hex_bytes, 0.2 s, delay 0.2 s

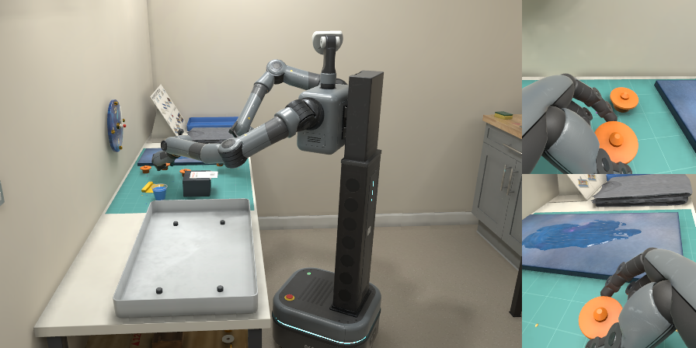R -186 710 2137, -68 73 -9, -4 8 100, 32, tips 16 12 124, 26 75 125, 6 44 70, -13 40 63. L -445 710 2070, -4 73 69, 98 -9 15, 31, tips 16 -13 124, 26 -77 125, 6 -44 70, -13 -40 63. Base. Camera 764, 0 34 94, 100 0 0

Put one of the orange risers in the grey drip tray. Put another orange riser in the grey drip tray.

8318347AC80A7FD7F6D3980080080080080080080080080080080080083A82D7D77F380C808D5A800800800800800800800800800800800800800800800
